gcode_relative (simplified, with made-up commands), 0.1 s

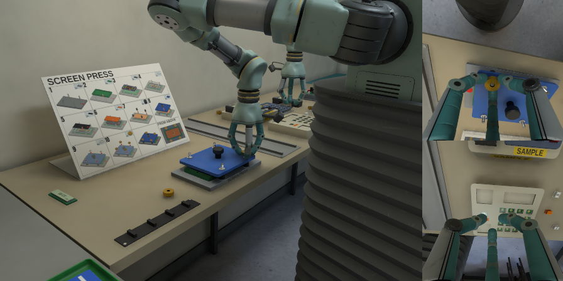R 542 -212 919, 0 0 -100, -24 -97 0, 25, tips 0 -20 147, 18 10 147, -18 10 146. L 359 180 858, 0 0 -100, -80 59 0, 22, tips 0 19 146, 16 -9 146, -16 -9 146. Base. Camera -328 826 1229, 75 -57 -34, -60 -80 0

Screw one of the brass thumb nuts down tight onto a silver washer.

T1 G91 G1 X0.0 Y0.0 Z0.0 A0.0 B0.0 C0.0 S25.2
T2 G91 G1 X0.0 Y0.0 Z0.0 A0.0 B0.0 C4.3 S7.9
T2 M100 (thumb) 0.0 4.0 1.5
T2 M100 (index) 5.5 -3.5 2.5
T2 M100 (middle) -6.0 -1.6 2.1
